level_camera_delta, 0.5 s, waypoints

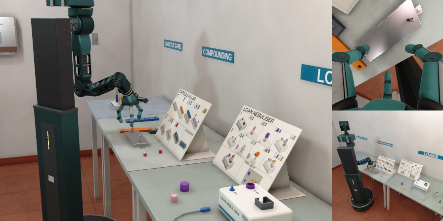R -191 546 2023, 0 100 0, -76 0 -65, 91, tips 0 -54 153, 46 27 152, -46 27 153. Base. Camera 655, 0 23 97, 100 0 0

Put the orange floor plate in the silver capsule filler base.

R499502554500459500501t500499500i501501500m499501500 B500500500
